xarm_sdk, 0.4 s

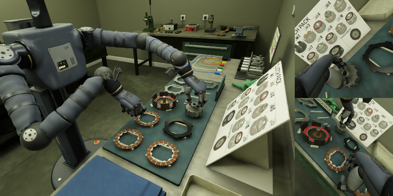R 498 -14 58, -8 8 -99, 98 19 -6, 19, tips 17 23 106, 17 70 107, 7 43 74, -10 41 66, -21 39 59. L 733 148 72, 0 0 -100, -97 25 0, 22, tips 15 -28 124, 24 -64 125, 6 -65 126, -10 -40 58, -22 -41 52. Base. Camera 856 -522 513, -41 75 -52, 89 45 -6
right.set_servo_cartesian([497.6, -14.2, 58.3, -176.4, -5.1, 100.5])
right.set_gripper_position(167)
right.move_thumb(16.5, 23.1, 106.0)
right.move_index(17.0, 70.5, 107.2)
right.move_middle(6.6, 43.5, 74.1)
right.move_ring(-10.1, 40.7, 66.3)
right.move_little(-21.3, 39.2, 59.5)
left.set_servo_cartesian([733.2, 148.2, 71.9, 179.8, 0.2, -104.6])
left.set_gripper_position(192)
left.move_thumb(14.9, -27.9, 124.1)
left.move_index(24.3, -64.3, 125.2)
left.move_middle(6.3, -64.7, 125.6)
left.move_ring(-9.7, -40.3, 57.7)
left.move_little(-21.6, -40.8, 52.2)
base.move(0.0, 0.0, 0.0)

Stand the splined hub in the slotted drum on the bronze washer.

right.set_servo_cartesian([496.4, -14.7, 58.9, -176.5, -5.1, 100.5])
right.move_thumb(16.5, 23.4, 105.7)
right.move_index(17.0, 70.7, 107.2)
right.move_middle(6.6, 43.5, 74.0)
right.move_ring(-10.2, 40.9, 66.3)
right.move_little(-20.7, 38.8, 60.1)
left.set_servo_cartesian([732.9, 147.5, 85.7, 179.9, 0.3, -104.7])
left.set_gripper_position(61)
left.move_thumb(18.0, -59.8, 111.2)
left.move_index(21.2, -48.8, 119.5)
left.move_middle(5.8, -48.9, 118.6)
left.move_ring(-9.7, -40.6, 57.6)
left.move_little(-21.6, -41.8, 51.2)
base.move(-0.2, 0.0, 0.0)
